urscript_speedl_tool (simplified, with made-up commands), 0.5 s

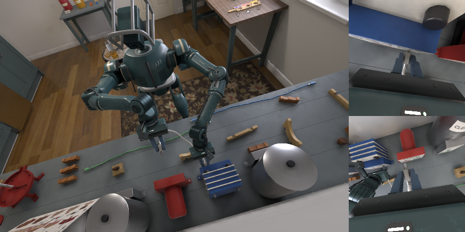R -170 587 250, 10 90 -42, -97 0 -22, 19. L 7 818 240, 10 91 -40, -97 0 -24, 19. Base. Camera 880, -15 82 56, 98 19 0

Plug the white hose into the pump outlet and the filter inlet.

right: speedl(in_tool([0.000, 0.000, 0.000, 0.00, 0.00, 0.00]), a=5)
right: rq_move(255)
left: speedl(in_tool([0.031, 0.000, 0.014, 0.00, 0.03, 0.01]), a=5)
left: rq_move(254)
set_base([0.000, 0.000, 0.000])
